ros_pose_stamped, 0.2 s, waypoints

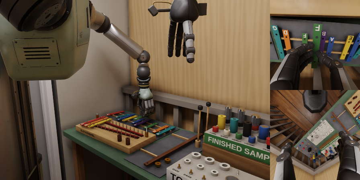R 411 -33 466, 0 0 -100, 0 100 0, 126, tips 0 -75 145, 23 74 147, 0 74 147, -23 74 147. L 347 599 82, 1 1 -100, -66 75 0, 3, tips 0 10 145, 23 -10 147, 0 -10 146, -23 -10 147. Base. Camera 251 -706 531, 3 97 -24, 100 -4 -3
right_pose: {position: {x: 0.4107, y: -0.0328, z: 0.4659}, orientation: {x: 0.000, y: -1.000, z: 0.000, w: 0.002}}
right_gripper: {position: 0.1261}
right_thumb: {thumb_x: 0.0000, thumb_y: -0.0753, thumb_z: 0.1451}
right_index: {index_x: 0.0230, index_y: 0.0736, index_z: 0.1467}
right_middle: {middle_x: 0.0000, middle_y: 0.0736, middle_z: 0.1467}
right_ring: {ring_x: -0.0230, ring_y: 0.0736, ring_z: 0.1467}
left_pose: {position: {x: 0.3467, y: 0.5992, z: 0.0817}, orientation: {x: -0.351, y: 0.936, z: 0.002, w: 0.005}}
left_gripper: {position: 0.0032}
left_thumb: {thumb_x: 0.0000, thumb_y: 0.0105, thumb_z: 0.1452}
left_index: {index_x: 0.0230, index_y: -0.0104, index_z: 0.1467}
left_middle: {middle_x: 0.0000, middle_y: -0.0104, middle_z: 0.1464}
left_ring: {ring_x: -0.0230, ring_y: -0.0101, ring_z: 0.1471}
base: {forward: 0.0000, left: 0.0000, turn_left: 0.000}

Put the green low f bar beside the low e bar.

right_pose: {position: {x: 0.4096, y: -0.0329, z: 0.4662}, orientation: {x: 0.000, y: -1.000, z: 0.000, w: 0.001}}
left_pose: {position: {x: 0.3047, y: 0.5915, z: 0.0937}, orientation: {x: -0.356, y: 0.935, z: 0.001, w: 0.005}}
left_gripper: {position: 0.0000}
left_thumb: {thumb_x: 0.0000, thumb_y: 0.0009, thumb_z: 0.1407}
left_index: {index_x: 0.0230, index_y: -0.0050, index_z: 0.1447}
left_middle: {middle_x: 0.0000, middle_y: -0.0056, middle_z: 0.1446}
left_ring: {ring_x: -0.0230, ring_y: -0.0036, ring_z: 0.1445}
base: {forward: -0.0001, left: 0.0000, turn_left: 0.000}
